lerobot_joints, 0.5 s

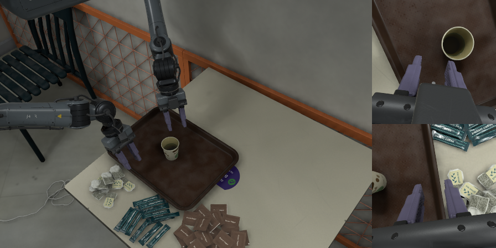R joints 31 23 -99 94 -3 -63 -95, 311 8 832, 42 14 -90, 32 -95 0, 36. L joints -38 17 -14 114 -1 -49 10, 265 206 853, 40 -9 -91, -22 -98 0, 42. Torso joints 611. Base. Camera 1109 -148 1879, -60 28 -75, 49 87 -7
{"right_j1.pos": 31.1, "right_j2.pos": 22.6, "right_j3.pos": -99.1, "right_j4.pos": 94.0, "right_j5.pos": -3.3, "right_j6.pos": -62.9, "right_j7.pos": -95.1, "right_grip.pos": 38, "left_j1.pos": -37.8, "left_j2.pos": 16.7, "left_j3.pos": -13.5, "left_j4.pos": 113.8, "left_j5.pos": -1.0, "left_j6.pos": -49.2, "left_j7.pos": 10.2, "left_grip.pos": 45, "t1.pos": 611.4, "forward.pos": 0.0, "left.pos": 0.0, "turn_left.pos": 0.0}

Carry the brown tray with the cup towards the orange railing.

{"right_j1.pos": 31.1, "right_j2.pos": 22.6, "right_j3.pos": -99.1, "right_j4.pos": 94.0, "right_j5.pos": -3.2, "right_j6.pos": -62.9, "right_j7.pos": -95.2, "right_grip.pos": 38, "left_j1.pos": -43.3, "left_j2.pos": 12.3, "left_j3.pos": -10.6, "left_j4.pos": 113.3, "left_j5.pos": 12.8, "left_j6.pos": -44.6, "left_j7.pos": 13.9, "left_grip.pos": 38, "t1.pos": 611.4, "forward.pos": 0.1, "left.pos": 0.2, "turn_left.pos": 0.0}
